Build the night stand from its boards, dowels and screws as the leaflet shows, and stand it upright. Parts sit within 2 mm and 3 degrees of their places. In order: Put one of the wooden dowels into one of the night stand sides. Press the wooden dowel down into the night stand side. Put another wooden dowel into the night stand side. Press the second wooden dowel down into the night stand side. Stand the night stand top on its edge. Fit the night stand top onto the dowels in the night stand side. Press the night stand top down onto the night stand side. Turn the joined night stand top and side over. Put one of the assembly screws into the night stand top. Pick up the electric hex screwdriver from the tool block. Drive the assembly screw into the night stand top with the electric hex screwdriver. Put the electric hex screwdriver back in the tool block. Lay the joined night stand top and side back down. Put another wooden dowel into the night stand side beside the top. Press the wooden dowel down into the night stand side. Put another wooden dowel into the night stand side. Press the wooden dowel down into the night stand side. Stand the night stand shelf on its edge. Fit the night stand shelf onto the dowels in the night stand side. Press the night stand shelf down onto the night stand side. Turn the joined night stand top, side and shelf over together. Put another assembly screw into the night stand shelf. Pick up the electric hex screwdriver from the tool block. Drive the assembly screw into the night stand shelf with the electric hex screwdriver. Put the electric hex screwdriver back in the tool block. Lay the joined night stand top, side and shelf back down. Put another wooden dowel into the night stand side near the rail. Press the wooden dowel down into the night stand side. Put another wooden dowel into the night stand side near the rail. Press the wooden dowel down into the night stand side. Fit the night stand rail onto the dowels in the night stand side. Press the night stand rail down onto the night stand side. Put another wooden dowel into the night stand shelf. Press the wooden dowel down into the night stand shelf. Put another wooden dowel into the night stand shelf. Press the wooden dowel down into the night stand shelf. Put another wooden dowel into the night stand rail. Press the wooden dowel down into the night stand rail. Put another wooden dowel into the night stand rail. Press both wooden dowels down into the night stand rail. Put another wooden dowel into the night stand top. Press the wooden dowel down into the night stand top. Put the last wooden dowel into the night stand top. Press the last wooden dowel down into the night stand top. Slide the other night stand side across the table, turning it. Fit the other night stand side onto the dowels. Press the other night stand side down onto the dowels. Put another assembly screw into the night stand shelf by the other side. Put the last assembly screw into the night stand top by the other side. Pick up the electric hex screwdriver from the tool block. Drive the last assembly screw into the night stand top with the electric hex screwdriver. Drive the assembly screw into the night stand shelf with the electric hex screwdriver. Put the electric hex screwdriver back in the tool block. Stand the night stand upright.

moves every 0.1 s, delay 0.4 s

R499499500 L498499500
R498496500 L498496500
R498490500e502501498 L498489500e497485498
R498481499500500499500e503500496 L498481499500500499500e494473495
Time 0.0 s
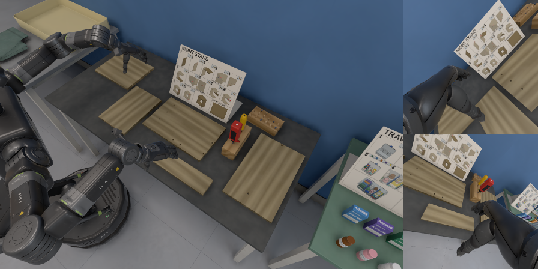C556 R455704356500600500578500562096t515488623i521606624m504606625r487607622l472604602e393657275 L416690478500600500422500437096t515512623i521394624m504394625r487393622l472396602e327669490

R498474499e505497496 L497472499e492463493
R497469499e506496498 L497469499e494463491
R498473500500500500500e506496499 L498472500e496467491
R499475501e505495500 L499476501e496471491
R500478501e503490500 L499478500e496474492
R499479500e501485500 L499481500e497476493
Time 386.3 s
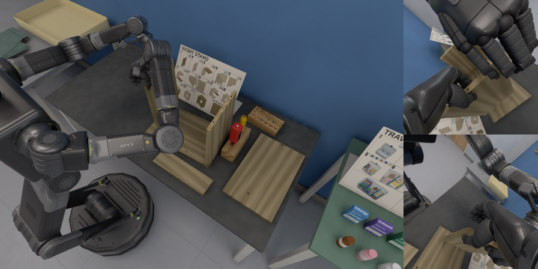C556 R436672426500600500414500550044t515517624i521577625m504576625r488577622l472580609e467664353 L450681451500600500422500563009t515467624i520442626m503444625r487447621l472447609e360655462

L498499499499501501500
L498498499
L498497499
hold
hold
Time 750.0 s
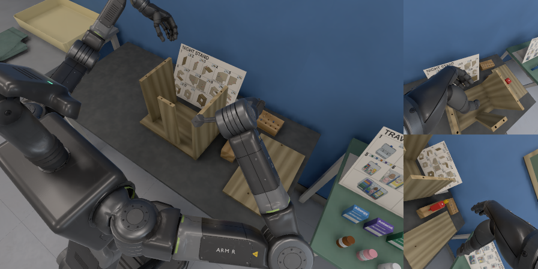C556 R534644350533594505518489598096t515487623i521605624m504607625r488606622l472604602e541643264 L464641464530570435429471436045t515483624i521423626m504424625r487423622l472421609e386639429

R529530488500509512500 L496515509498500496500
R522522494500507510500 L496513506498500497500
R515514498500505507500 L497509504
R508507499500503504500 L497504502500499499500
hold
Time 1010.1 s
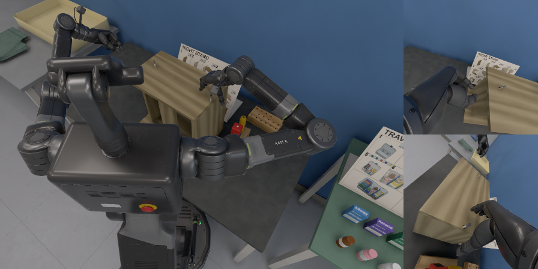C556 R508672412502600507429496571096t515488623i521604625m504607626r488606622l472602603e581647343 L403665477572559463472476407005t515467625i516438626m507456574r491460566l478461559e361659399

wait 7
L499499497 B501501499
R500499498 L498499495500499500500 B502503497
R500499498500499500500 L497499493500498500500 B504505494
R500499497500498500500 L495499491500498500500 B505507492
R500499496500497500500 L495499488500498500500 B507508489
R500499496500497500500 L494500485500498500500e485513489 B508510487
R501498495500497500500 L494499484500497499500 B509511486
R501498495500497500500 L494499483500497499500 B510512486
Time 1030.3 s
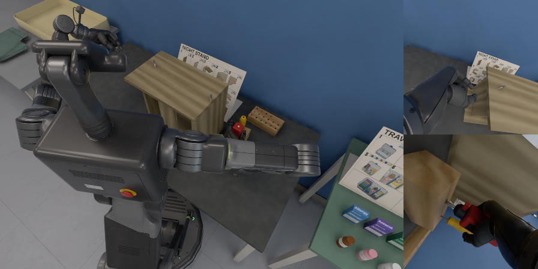C556 R542728408553514584416500553027t515523624i521565625m504565625r488566622l472592608e570653328 L403665477572559463473475407005t515467625i516438626m507456574r491460566l478461559e342674409

Rt500499500i500501500m500495500r499494499
Rm500495500r500495499
Rm500495500
Rt501516496i500490497m500497498l501498501
Rt504536486i499479492m501493495l501496501
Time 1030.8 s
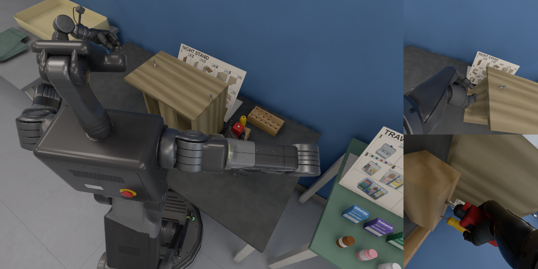C556 R542728408553514584416500553017t515526624i521559626m504557625r488556622l472592608e570653328 L403665477572559463473475407005t515467625i516438626m507456574r491460566l478461559e342674409

Rt507549473i498472486m501490493l500495502
Ri498473486
Rt505541476
Rt505539478l501497501
Rm500499499
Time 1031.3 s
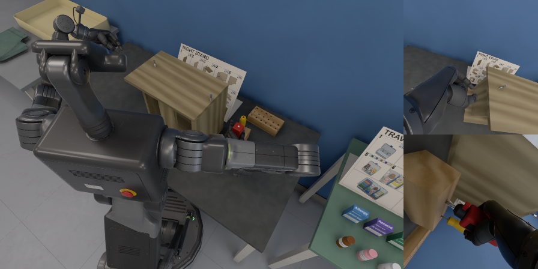C556 R543728408553514584416500554007t515531623i521557625m504550623r488551621l472590609e570653328 L403665477572559463473475407005t515467625i516438626m507456574r491460566l478461559e342674409

hold
Rl502498500
R498496499
R498491499
R499482499t504541478i498477489l501500500
R500474500
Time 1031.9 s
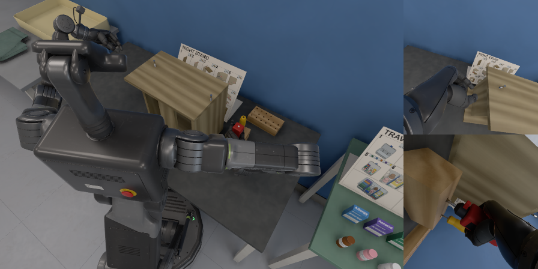C556 R543728408553513584415501553000t517534621i521554623m505543619r488551621l472588610e570653328 L403665477572559463473475407005t515467625i516438626m507456574r491460566l478461559e343674409

R500466501
R500462500t502540478l501501500
R499458500499498501500
R498457499499495500500
R496462500500489500500t502539479l501498500
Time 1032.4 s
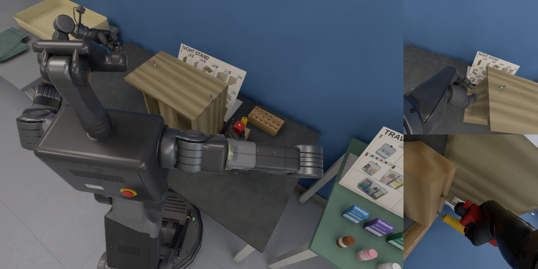C556 R543723408553513584415500553000t518534621i521554623m505543618r488551621l473587610e571650324 L403665477572559463473475407005t515467625i516438626m507456574r491460566l478461559e343674409

R495470500501483500500
R495477501501479499500
R496480501501478499500m500499500r501494497l501497501
R495481501500478499500
R495480501500478499500
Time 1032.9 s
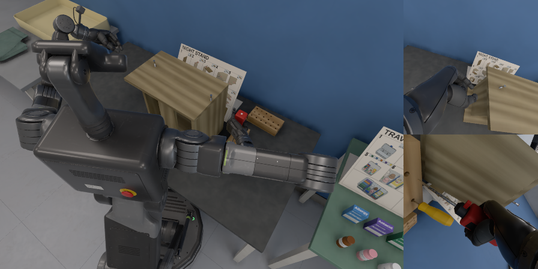C556 R542704408548514587412500548000t517535621i522554623m505543618r488551621l473589609e570638310 L403665476572559463473475407005t515467625i516438626m507456574r491460566l478461559e342674409

R494478502500478499500t503539480r500499500l500499500
R494476502500478499500
R493472501500478499500
R493469501500478499500
R493464501500478500500i498477489r500497499l500498500
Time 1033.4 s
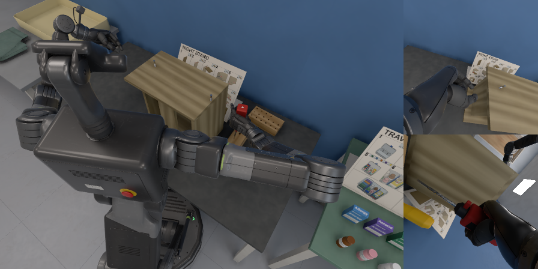C556 R539694409515512598401501515000t516535621i522554623m505543619r488548619l473587610e568632304 L403665476572559463473475407005t515467625i516438626m507456574r491460566l478461559e342674409

R492460501499478500500
R492457501499478500500
R491455501500479500500
R491450501500480500500t503538480m500498499l500498500
R491444500500481500500
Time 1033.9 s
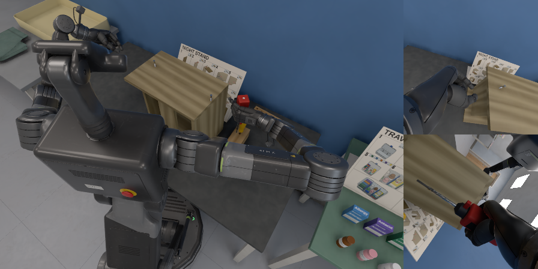C556 R535681410479511597402503479000t516535621i521554623m505543619r488549620l473587609e568629305 L403665476572559463473475407005t515467625i516438626m507456574r491460566l478461559e343674409

R491438500500484500500
R491437500500489500500t503538481r501497499l499498500
R487439502500492500500
R481443504500494500500
R471458509500495500500r501496498l500498500
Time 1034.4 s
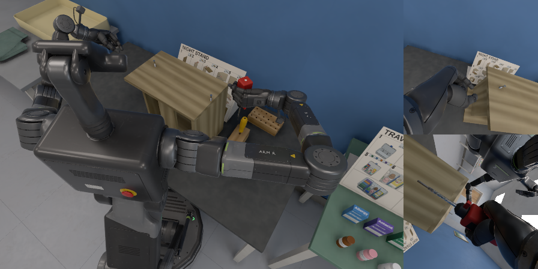C556 R530659410447511584415503447000t515535621i520554623m504543619r488548620l473585609e569632310 L403665477572559463473475407005t515467625i516438626m507456574r491460566l478461559e342674409

R461476514500496500500
R453492518
R451498519500498500500i499478490l500498500e501514533
R458501516e499510529
R468501511500499500500e499507521
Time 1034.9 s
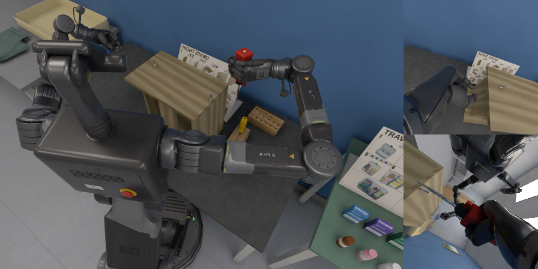C556 R523632412436512576424503435000t515534621i520554623m504543619r488548620l472583609e571637318 L403665476572559463473475407005t515467625i516438626m507456574r491460566l478461559e342674409

R481501506m501498498l500498500
hold
hold
Rm499500500l500497500
hold
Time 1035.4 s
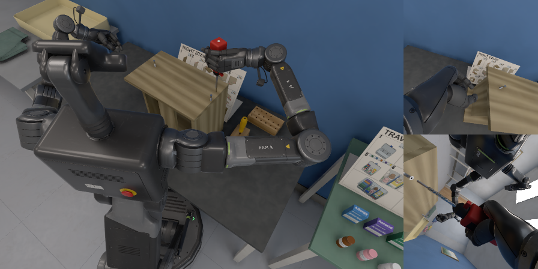C556 R503631420433512573426503432000t515534621i521554623m504543619r488548620l472580609e571643332 L403665477572559463473475407005t515467625i516438626m507456574r491460566l478461559e342674409

hold
Rm500497499l500498500
hold
R499498498
Rl500497500
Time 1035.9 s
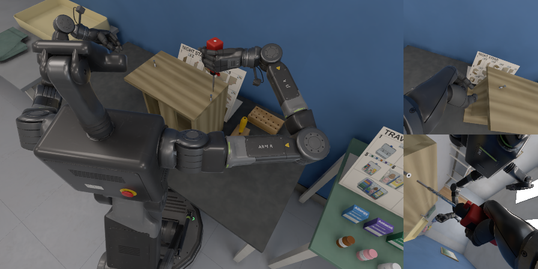C556 R501631421433511573426503432000t515534621i521554623m505543619r488548620l473578608e571644333 L403665477572559463473475407005t515467625i516438626m507456574r491460566l478461559e342674409

hold
R499498498
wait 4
R499499498499500499500
hold
hold
R499499499
R498503498502500501500
R497507497503500502500
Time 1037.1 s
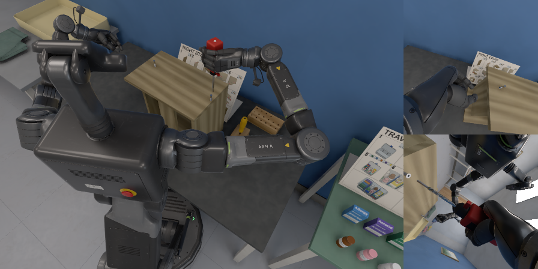C556 R501631420433512573426502432000t515534621i521554623m505542619r488548620l473575608e571644333 L403665477572559463473475407005t515467625i516438626m507456574r491460566l478461559e342674409

R497509496
R498508497501500501500
Rt504539481m500497498r500496498l499498500
R499501498
hold
hold
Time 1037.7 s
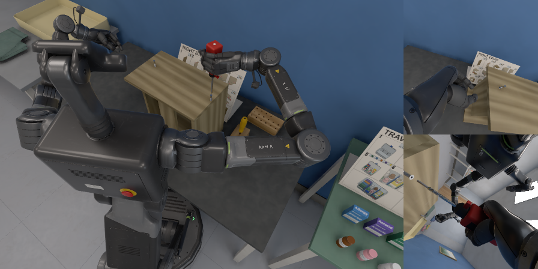C556 R500633420433509574426503432000t515534621i521554623m505542619r488548620l473575608e571644331 L403665477572559463473475407005t515467625i516438626m507456574r491460566l478461559e342674409

Ri498479491m499498499
hold
Ri498478490m500497498
hold
hold
